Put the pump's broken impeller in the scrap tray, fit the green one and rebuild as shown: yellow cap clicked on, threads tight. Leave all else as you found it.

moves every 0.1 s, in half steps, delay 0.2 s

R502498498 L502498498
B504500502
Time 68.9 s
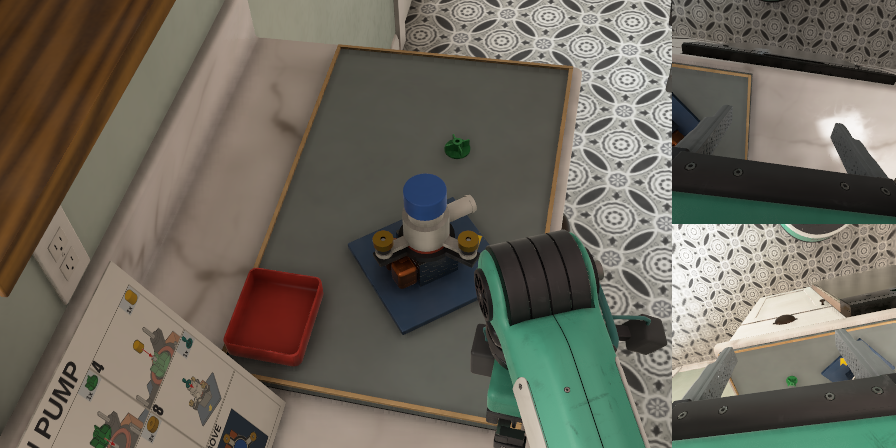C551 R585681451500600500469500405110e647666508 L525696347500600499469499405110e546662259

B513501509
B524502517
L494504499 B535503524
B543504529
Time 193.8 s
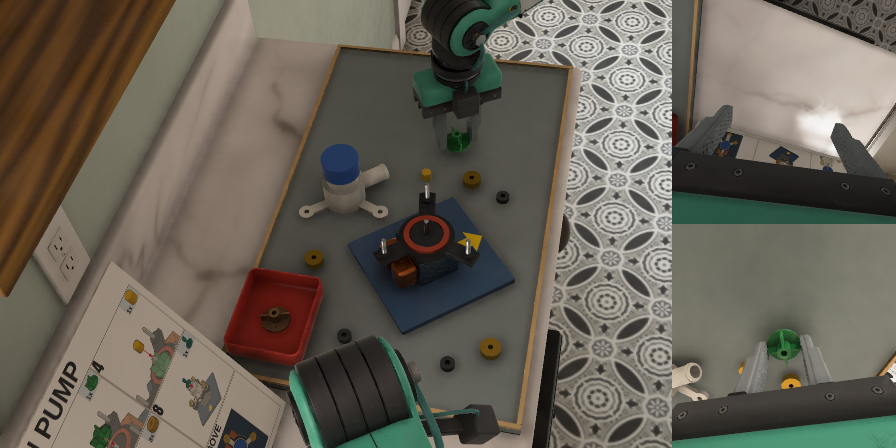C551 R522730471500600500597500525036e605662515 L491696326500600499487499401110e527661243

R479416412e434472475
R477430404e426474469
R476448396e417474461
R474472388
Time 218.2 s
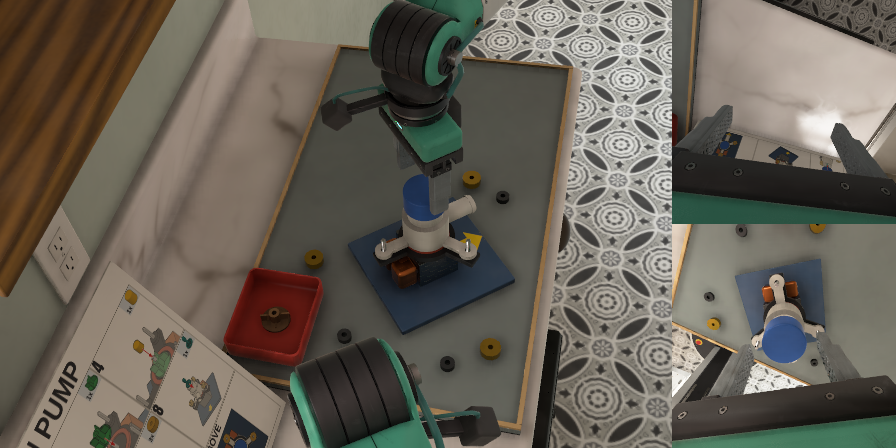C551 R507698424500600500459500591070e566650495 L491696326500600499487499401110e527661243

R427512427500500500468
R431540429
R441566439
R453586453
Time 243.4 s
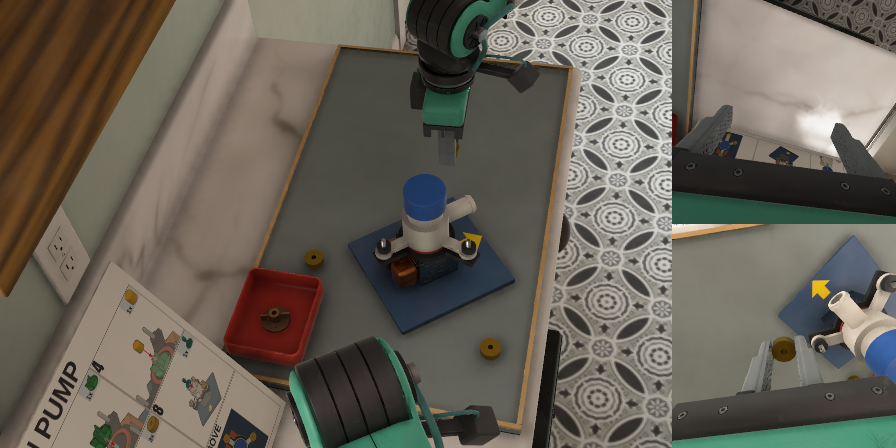C551 R516711447500600500494500400025e585656507 L490696326500600499487499401110e527661243

R486518478500452500500
R496524492498462502500
R502522500498472502500
R504512500500486500500
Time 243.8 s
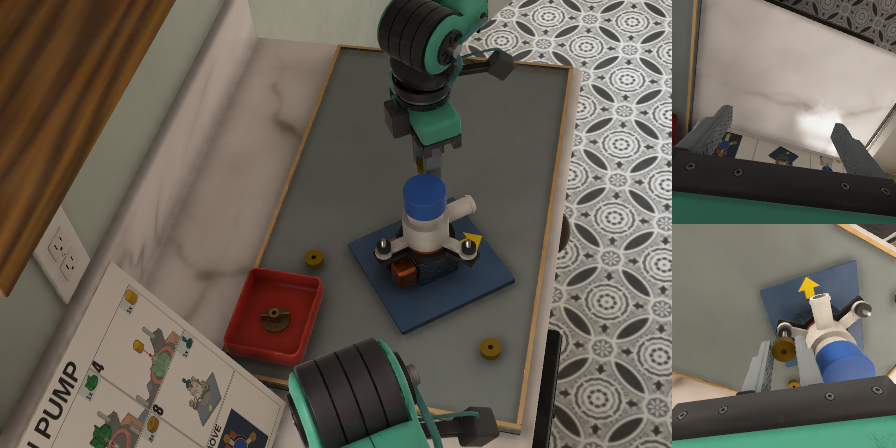C551 R510712440501600500538500407025e578658504 L490696326500600499487499401110e527661243

hold
hold
hold
R502500500
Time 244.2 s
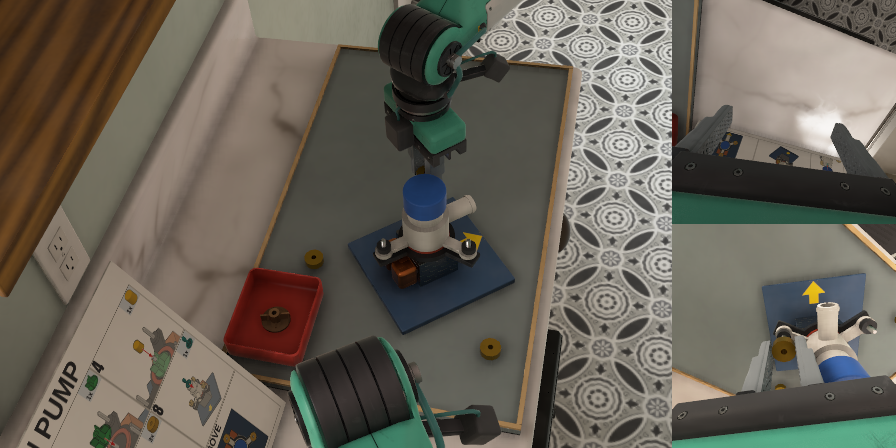C551 R510714440500600500546500411025e578659504 L490696326500600499487499401110e527661243

R502502500
R502504500500498500500
R502504500
R502506498
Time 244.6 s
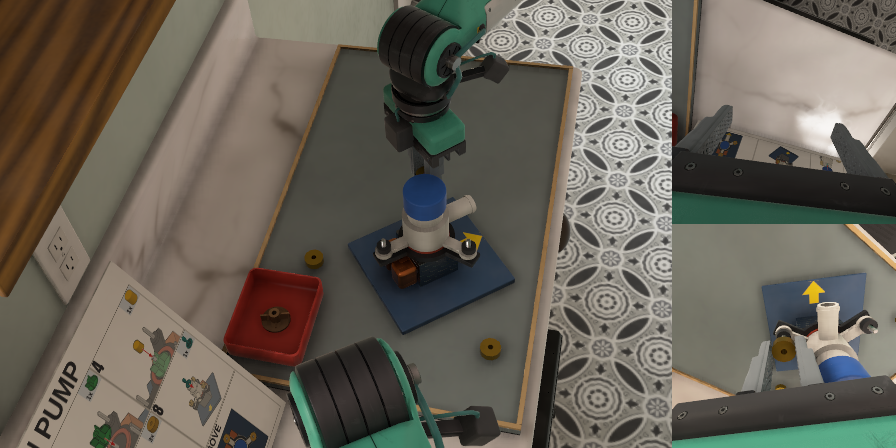C551 R510715441501600500547500411025e578659504 L490696326500600499487499401110e527661243

R502504498500502502500
R502504498500504502500
R502504500500504500500
R504504500500504500500
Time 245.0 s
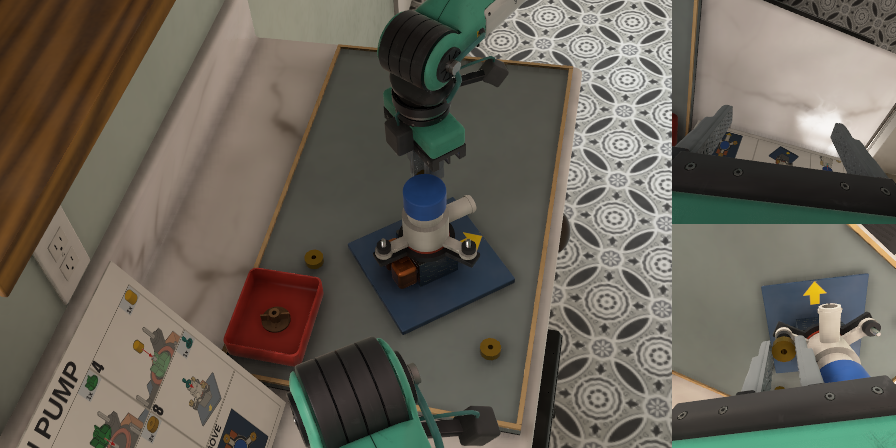C551 R510716440500600500546500411025e578660504 L490696326500600499487499401110e527661243

R502504498500504500500
R502504498500504500500
R502504498
R502506500
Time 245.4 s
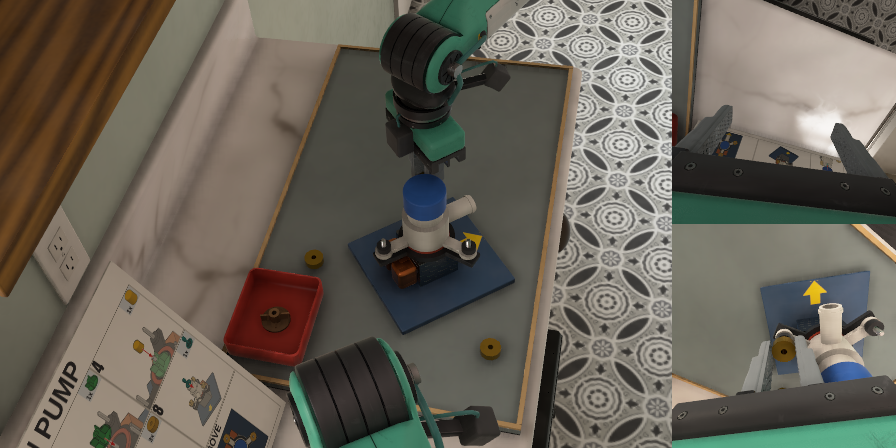C551 R510718441500600500543500410025e578660504 L490696326500600499487499401110e527661243

R502506500
R502506498
R502510498
R502498500
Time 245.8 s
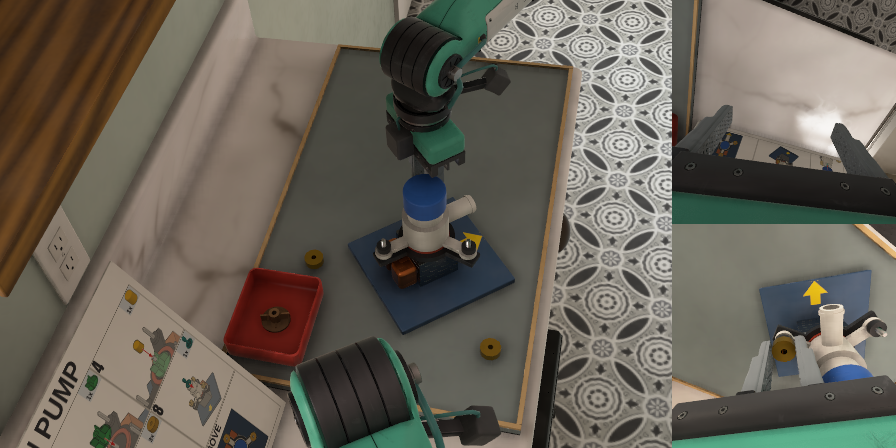C551 R510719441500600500543500410025e578660504 L491696326500600499487499401110e527661243

hold
hold
hold
hold
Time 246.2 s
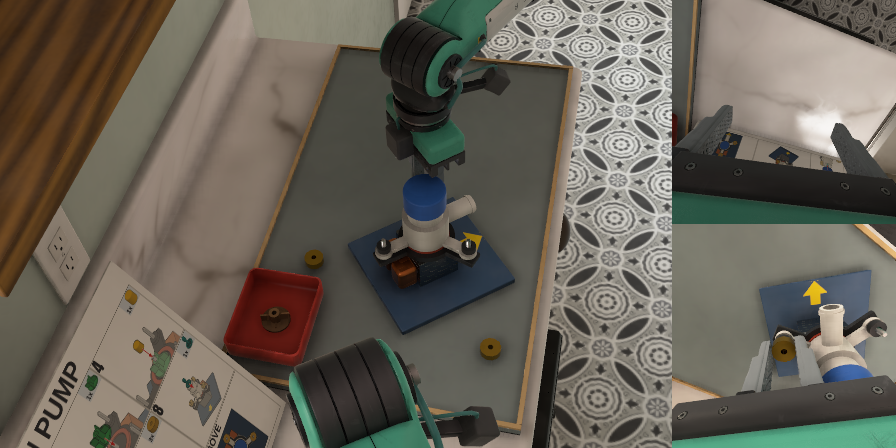C551 R510719441500600500543500410025e578661504 L490696326500600499487499401110e527661243

hold
R502500498500548500500
R502500498500596500500
R502500500500612500500
R502500500500614500500e498494498
R502500500500616500500
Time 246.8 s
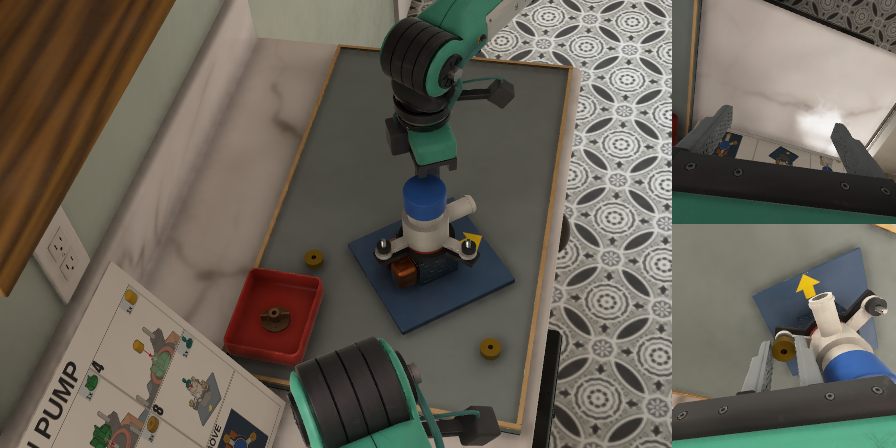C551 R510719441500600500488500401025e578661504 L490696326500600499487499401110e527661243

R502500500500616500500
R502500500500614500500
R502500500500614498500
R502500500500614498500e496498498
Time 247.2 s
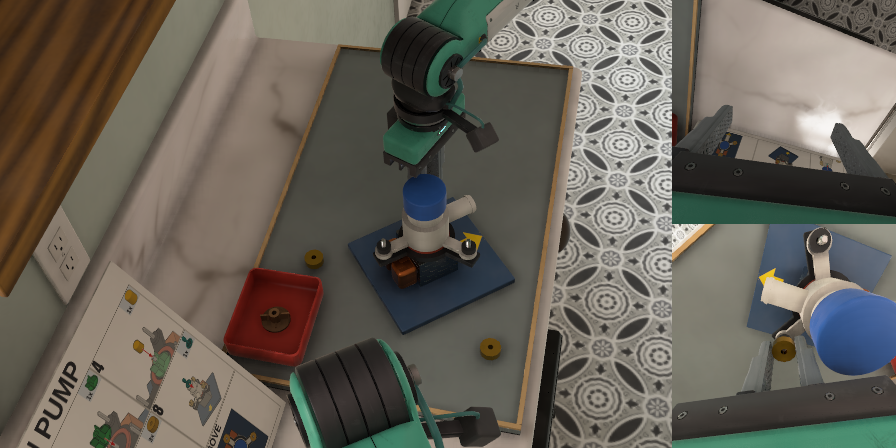C551 R510719441500600500417499445025e579661504 L490696326500600499487499401110e527662243

R502502500502614500500
R502502500502614500500
R502502500500614498500e492498494
R502502500500616498500
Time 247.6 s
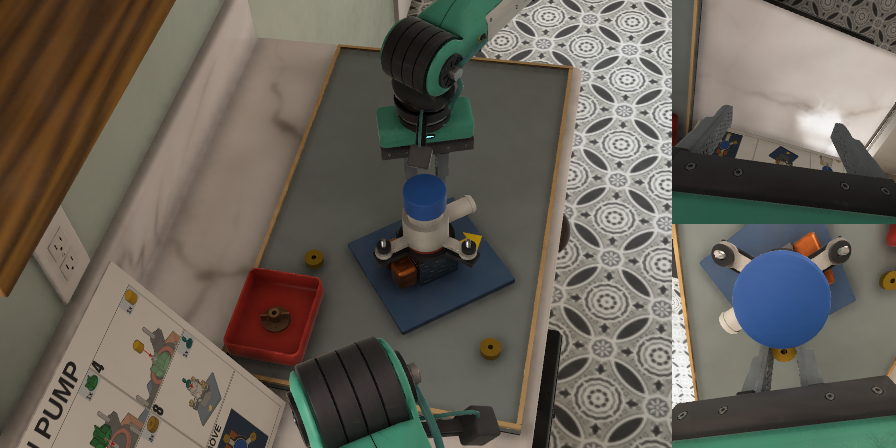C551 R510719441499600500401499516025e578660504 L490696326500600499487499401110e527661243

R502502500500614500500
R502502500500614500500
R502502500500614498500e492498494
R502502500500614498500
